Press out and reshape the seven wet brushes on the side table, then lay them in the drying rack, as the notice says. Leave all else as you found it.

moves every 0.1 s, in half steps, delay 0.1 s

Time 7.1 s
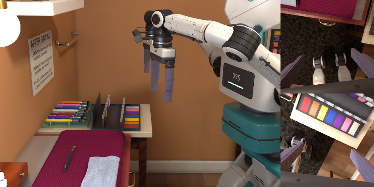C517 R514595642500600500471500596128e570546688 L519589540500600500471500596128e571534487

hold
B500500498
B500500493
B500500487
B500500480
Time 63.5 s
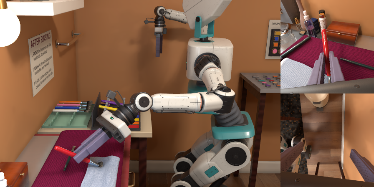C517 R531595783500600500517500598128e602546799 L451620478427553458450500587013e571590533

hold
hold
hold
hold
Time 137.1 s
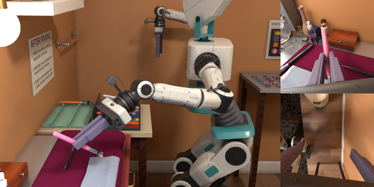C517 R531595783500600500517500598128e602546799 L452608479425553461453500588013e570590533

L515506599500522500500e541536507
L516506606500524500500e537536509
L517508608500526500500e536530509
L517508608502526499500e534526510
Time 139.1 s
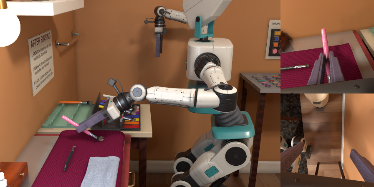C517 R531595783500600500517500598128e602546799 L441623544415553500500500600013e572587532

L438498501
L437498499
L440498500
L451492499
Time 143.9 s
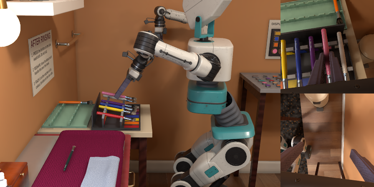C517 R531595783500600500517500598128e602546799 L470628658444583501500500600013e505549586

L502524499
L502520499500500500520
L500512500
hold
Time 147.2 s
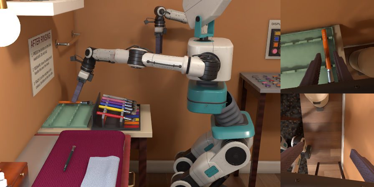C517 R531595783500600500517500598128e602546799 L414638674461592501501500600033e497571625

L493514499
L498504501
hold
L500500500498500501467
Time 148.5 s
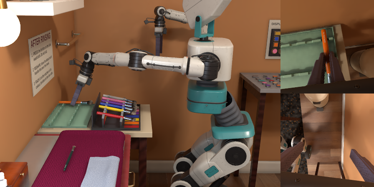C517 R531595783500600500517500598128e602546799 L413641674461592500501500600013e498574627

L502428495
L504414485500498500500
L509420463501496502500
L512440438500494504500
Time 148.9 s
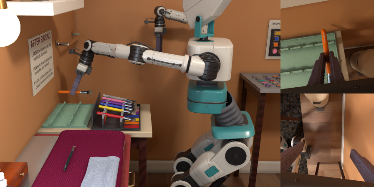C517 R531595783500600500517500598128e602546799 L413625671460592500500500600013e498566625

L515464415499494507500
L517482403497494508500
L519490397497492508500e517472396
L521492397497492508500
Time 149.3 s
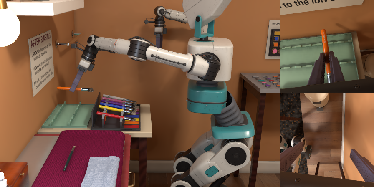C517 R531595783500600500517500598128e602546799 L417617652454589496495501600013e499558603

L522492398496492506500
L521492397496492506500
L519490397497492508500
L519490397497492508500
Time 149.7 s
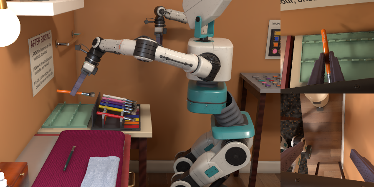C517 R531595783500600500517500598128e602546799 L421616629449585492489503599013e505554581

L518492396497492508500
L519490397497492508500
L521490397497492508500
L521490397497490508500e554512436
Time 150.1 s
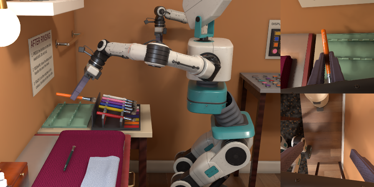C517 R531595783500600500517500598128e602546799 L426613606443581487483503598013e516556563

L521492397497490508500e556512442
L519492397497492508500
L519492397497492508500
L519490397497492508500
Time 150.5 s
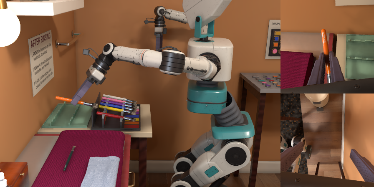C517 R531595783500600500517500598128e602546799 L431611583439577482476503597013e529560549

L519490397495492509500
L521490397495492509500
L521490397497492508500
L521490397498492510500
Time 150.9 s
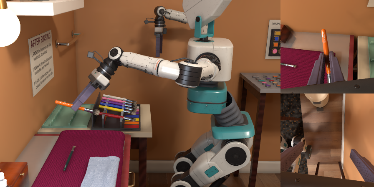C517 R531595783500600500517500598128e602546799 L436609560435573477471504596013e542568539

L519490397498490510500
L521490397497490508500
L521488397495492509500
L521490397496492511500
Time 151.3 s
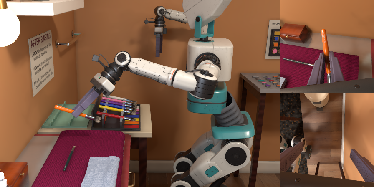C517 R531595783500600500517500598128e602546799 L440607537432568472464503593013e555577534

L521490397498492510500e540536496
L522490398497492508500
L520490399496492511500
L521492397496490511500
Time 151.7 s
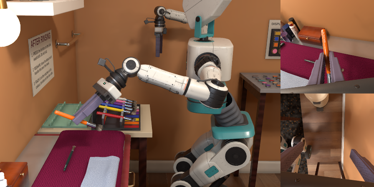C517 R531595783500600500517500598128e602546799 L445604514429562467459502591013e564584533

L521490397498490510500
L521490401497492508500e512516501
L520492408497492508500e510516502
L517496421497494508500e507510501
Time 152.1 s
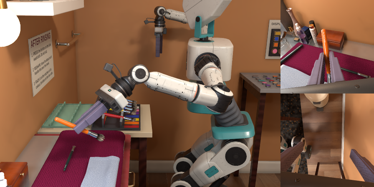C517 R531595783500600500517500598128e602546799 L450603491427556461453501588013e568588533

L513514440498494505500e507508501
L509534463497496504500
L503546483
L500552496
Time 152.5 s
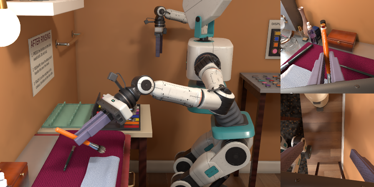C517 R531595783500600500517500598128e602546799 L452607479426553458451500587013e570590533

L497548499
L496538497
L496532495
L495526498
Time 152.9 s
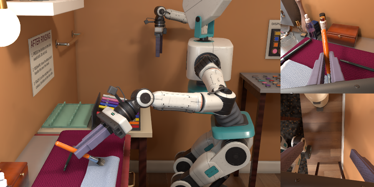C517 R531595783500600500517500598128e602546799 L452617479426553458451500587013e572591533

L497514499
hold
hold
hold
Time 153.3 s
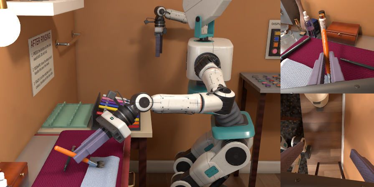C517 R531595783500600500517500598128e602546799 L451620478426553458451500587013e571590533

hold
hold
hold
hold
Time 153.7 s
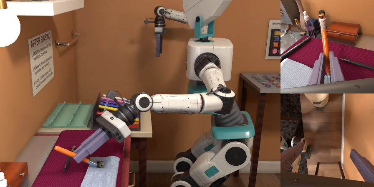C517 R531595783500600500517500598128e602546799 L451620478426553458451500587013e571590533

hold
hold
hold
hold
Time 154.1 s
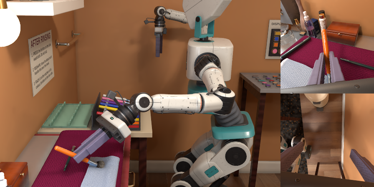C517 R531595783500600500517500598128e602546799 L451620478426553458451500587013e571590533

hold
hold
hold
hold
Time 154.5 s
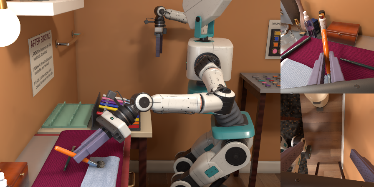C517 R531595783500600500517500598128e602546799 L451620478426553458451500587013e571590533

hold
hold
hold
hold
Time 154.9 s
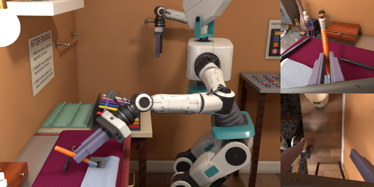C517 R531595783500600500517500598128e602546799 L451620478426553458451500587013e571590533

hold
hold
hold
hold
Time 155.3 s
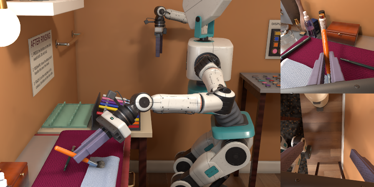C517 R531595783500600500517500598128e602546799 L451620478426553458451500587013e571590533

hold
hold
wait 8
L500496500
L500478500
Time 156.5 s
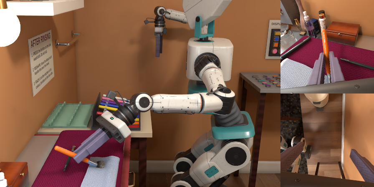C517 R531595783500600500517500598128e602546799 L451620478426553458451500587013e571590533

L499458503
L499448507
L502450517500504500500
L507468541500510500500e514514502
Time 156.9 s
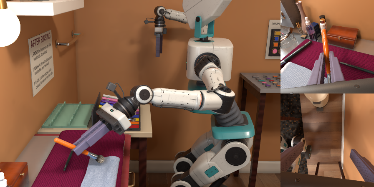C517 R531595783500600500517500598128e602546799 L451612479426553458451500587013e571589533

L511490568500516500500e527530505
L515502591500520500500
L516506606500524500500
L518508611501526502500e540530509
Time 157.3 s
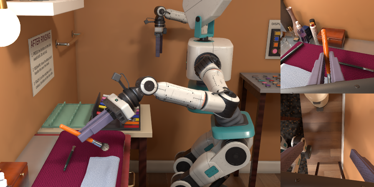C517 R531594783500600500517500598128e602546799 L454608493422553466460501592013e576594534

L518510611502528499500e536526509
L516508612502528499500e531520509
L516508612502526499500e527520509
L519508608502526499500e524516508
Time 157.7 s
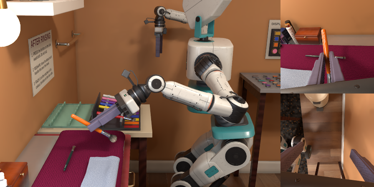C517 R531595783500600500517500598128e602546799 L457610518417553482479501598013e584599536

L517510600500524500500e521510507
L508516581500520500500e513506505
L497528559502516499500e505504502
L486544536e501494497
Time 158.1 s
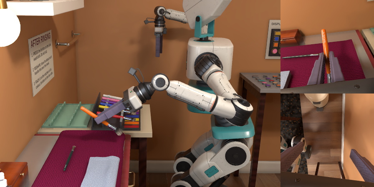C517 R531595783500600500517500598128e602546799 L461612539415553496496501600013e588602537

L476550514e496476491
L466538503e484462485
L458522500e468460484
L446510499
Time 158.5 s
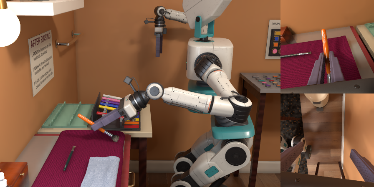C517 R531595783500600500517500598128e602546799 L456621544415553500500500600013e587597535

L437504499
L436500500
L436498500
L434498501
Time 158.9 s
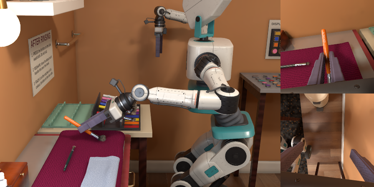C517 R531595783500600500517500598128e602546799 L442623544415553500500500600013e574589533

L434500501
L436500500
L437498499
L446492499
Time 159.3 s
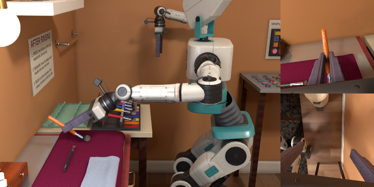C517 R531595783500600500517500598128e602546799 L427623544415553500500500600013e559581533

L460484499
L473466500
L482452500
L489454501
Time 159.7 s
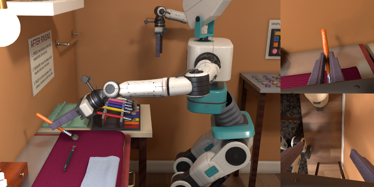C517 R531595783500600500517500598128e602546799 L418619544415553500500500600013e549576536

L494466501
L497484499
hold
hold
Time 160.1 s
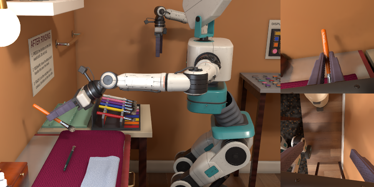C517 R531595783500600500517500598128e602546799 L416612544415553500499500600013e548574536

L500500500
L500500500500502500500
hold
L505498506
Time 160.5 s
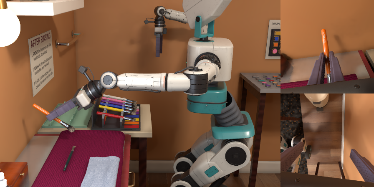C517 R531595783500600500517500598128e602546799 L416611544415553500500500600013e548574536

L517496521500500496500
L529490542500500491500
L544486563501500488500
L555486578499500485500
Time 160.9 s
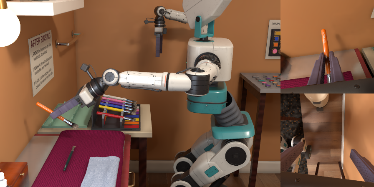C517 R531595783500600500517500598128e602546799 L420610549417556500500500600013e550575536

L560488582498500483500
L562490586500500482500
L562494586500500482500
L560498587500502482500
